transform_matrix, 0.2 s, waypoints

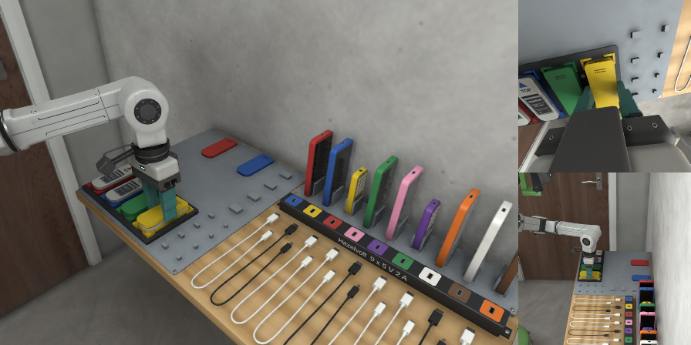R 671 125 33, -4 -8 -100, 1 -100 8, 44. Base. Camera 364 -412 544, 61 54 -58, 67 -74 2
matrix: 0.999 0.006 -0.040 0.671 0.003 -0.997 -0.082 0.125 -0.040 0.082 -0.996 0.033; gripper: 0.044
base: 0.000 0.000 0.000

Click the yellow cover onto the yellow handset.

matrix: 1.000 0.011 0.000 0.668 0.011 -1.000 -0.004 0.123 0.000 0.004 -1.000 0.029; gripper: 0.040
